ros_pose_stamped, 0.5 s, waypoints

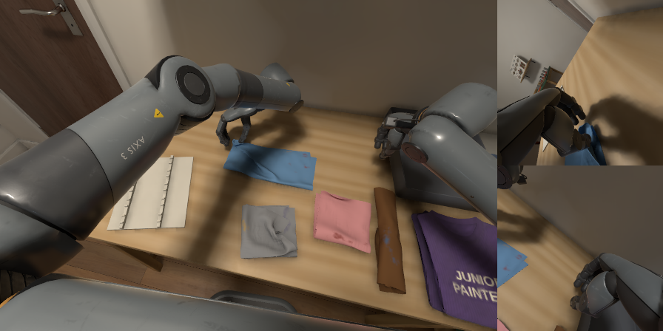R 528 -276 133, -8 0 -100, 99 -8 -8, 16, tips 17 31 124, 25 63 125, 6 63 125, -14 63 121. L 597 123 32, -37 2 -93, 6 -100 -5, 27, tips 17 -25 123, 25 -68 124, 6 -68 124, -14 -68 121. Base. Head 8 55. Camera 122 10 580, 57 8 -82, 14 -99 0
right_pose: {position: {x: 0.5283, y: -0.2763, z: 0.1332}, orientation: {x: -0.735, y: -0.677, z: 0.028, w: 0.029}}
right_gripper: {position: 0.0164}
right_thumb: {thumb_x: 0.0167, thumb_y: 0.0305, thumb_z: 0.1240}
right_index: {index_x: 0.0250, index_y: 0.0635, index_z: 0.1249}
right_middle: {middle_x: 0.0056, middle_y: 0.0633, middle_z: 0.1248}
right_ring: {ring_x: -0.0140, ring_y: 0.0632, ring_z: 0.1210}
left_pose: {position: {x: 0.5971, y: 0.1229, z: 0.0323}, orientation: {x: -0.982, y: -0.032, z: 0.185, w: 0.018}}
left_gripper: {position: 0.0269}
left_thumb: {thumb_x: 0.0170, thumb_y: -0.0250, thumb_z: 0.1233}
left_index: {index_x: 0.0255, index_y: -0.0685, index_z: 0.1241}
left_middle: {middle_x: 0.0056, middle_y: -0.0683, middle_z: 0.1244}
left_ring: {ring_x: -0.0145, ring_y: -0.0681, ring_z: 0.1211}
base: {forward: 0.0000, left: 0.0000, turn_left: 0.000}
head: {pan: 0.139, tilt: 0.961}

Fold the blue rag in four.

right_gripper: {position: 0.0163}
right_thumb: {thumb_x: 0.0168, thumb_y: 0.0306, thumb_z: 0.1240}
right_index: {index_x: 0.0248, index_y: 0.0634, index_z: 0.1249}
right_middle: {middle_x: 0.0056, middle_y: 0.0632, middle_z: 0.1249}
right_ring: {ring_x: -0.0144, ring_y: 0.0632, ring_z: 0.1209}
left_pose: {position: {x: 0.6054, y: 0.1403, z: 0.0868}, orientation: {x: -0.983, y: 0.150, z: 0.110, w: 0.001}}
left_gripper: {position: 0.0275}
left_thumb: {thumb_x: 0.0163, thumb_y: -0.0244, thumb_z: 0.1232}
left_index: {index_x: 0.0256, index_y: -0.0685, index_z: 0.1241}
left_middle: {middle_x: 0.0056, middle_y: -0.0689, middle_z: 0.1244}
left_ring: {ring_x: -0.0148, ring_y: -0.0679, ring_z: 0.1211}
